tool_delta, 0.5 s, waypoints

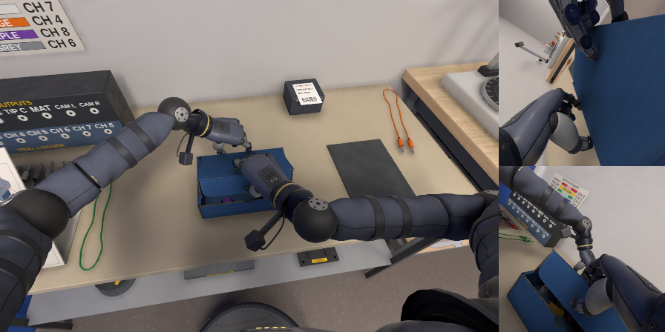R -17 480 317, -33 83 45, -46 -56 68, 25, tips 16 19 124, 15 74 125, 6 43 72, -10 40 66, -21 39 60. L -41 547 453, 11 96 26, -99 12 -4, 36, tips 15 -12 124, 15 -82 126, 6 -44 74, -10 -40 66, -21 -39 59. Camera 616, 0 81 59, 100 0 0

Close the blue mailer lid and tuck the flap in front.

R500484516511499502487t496504499i500498500m500502505r500500499l499500500 L501500501500500501499t500500500i502500499m500500500r500500500l500500500
